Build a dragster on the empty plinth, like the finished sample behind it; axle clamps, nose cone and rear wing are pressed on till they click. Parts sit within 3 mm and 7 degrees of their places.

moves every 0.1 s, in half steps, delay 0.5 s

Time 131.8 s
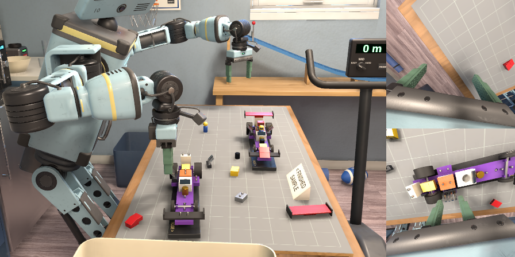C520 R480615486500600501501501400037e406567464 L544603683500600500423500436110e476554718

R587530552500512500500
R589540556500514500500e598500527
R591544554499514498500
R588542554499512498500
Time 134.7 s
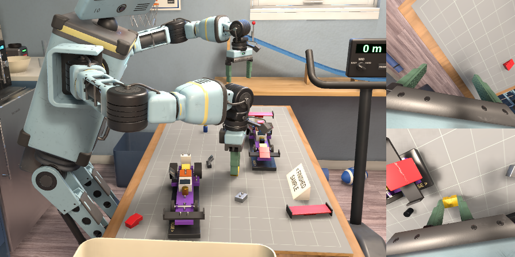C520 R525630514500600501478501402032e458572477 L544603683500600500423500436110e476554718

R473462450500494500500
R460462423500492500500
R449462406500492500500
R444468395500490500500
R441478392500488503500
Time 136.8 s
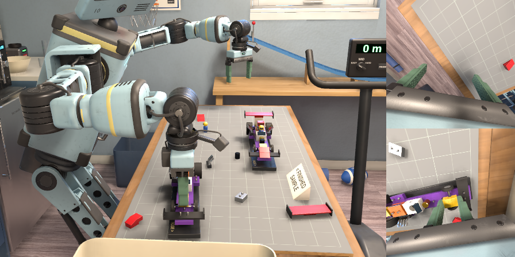C520 R490617451500600502501502400032e415568464 L545603683500600500423500436110e476555718

R500510500
R500508500
R500508500500498500500
R500506500
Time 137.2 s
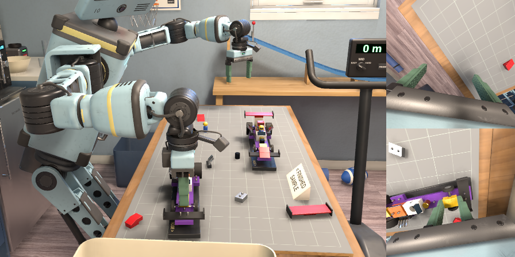C520 R491618451500600502501502400032e415568464 L544603683500600500423500436110e476555718

hold
hold
R500508500
R500514500
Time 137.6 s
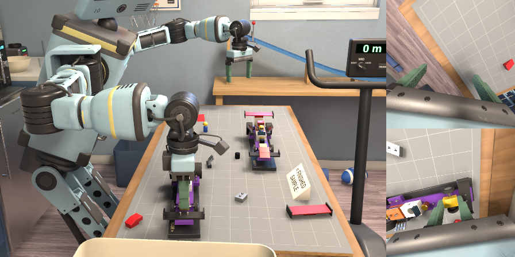C520 R491620452500600502501502400032e415568464 L544603683500600500423500436110e476555718

R500520500
R500526500
R500530500
R500532500501500502500
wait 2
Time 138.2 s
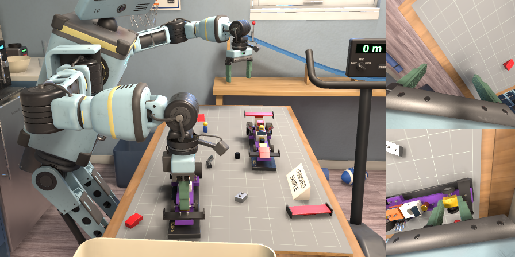C520 R491620452501600501501501400032e415568464 L544603683500600500423500436110e476554718

R500520500
R500510500
R501502502
R501496502
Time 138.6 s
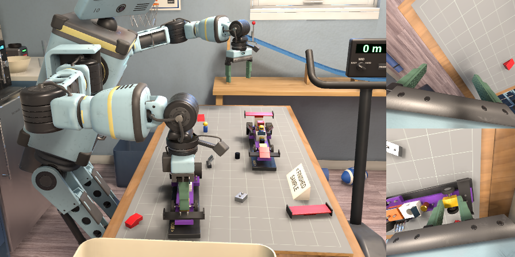C520 R491621451501600501501501400032e415568464 L544603683500600500423500436110e476555718

R501492502
R501490502
hold
R500494500
hold
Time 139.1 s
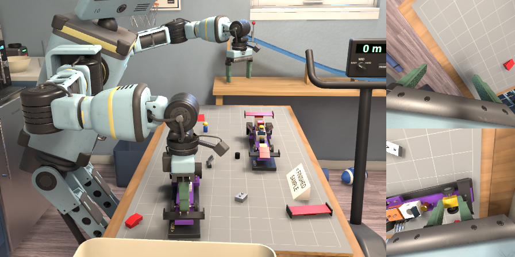C520 R491621451501600501501501400032e415568464 L544603683500600500423500436110e476555718

hold
R500502503
R500506503504500499510
R500506503
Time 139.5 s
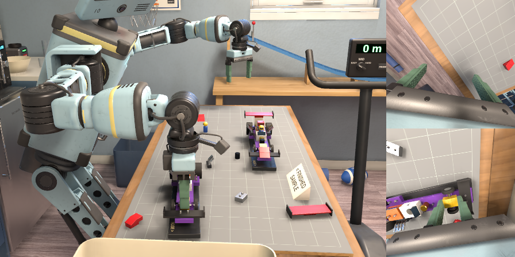C520 R491620451500600500501500400032e415568464 L545603683500600500423500436110e476554718

hold
R500502500
R500498500
R501484502
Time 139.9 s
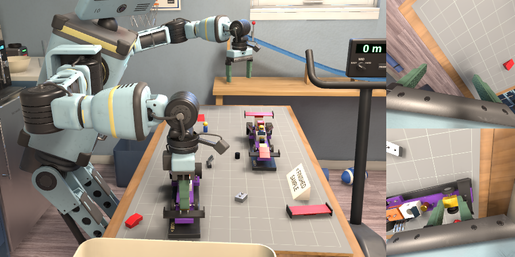C520 R491620451501600500501500400032e415568464 L544603683500600500423500436110e476554718

R506468505500496500496
R522472516500482500500
R540484530500468500500
R562500546500452500500
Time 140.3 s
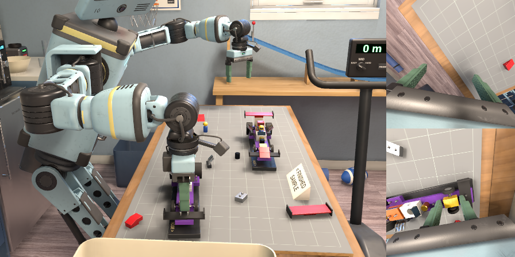C520 R491621452501600502501502400042e415568464 L544603683500600500423500436110e476555718

R579512558498438501500
R586520565497430500500
R588526567499428498500
R584526562500432500500e582498523
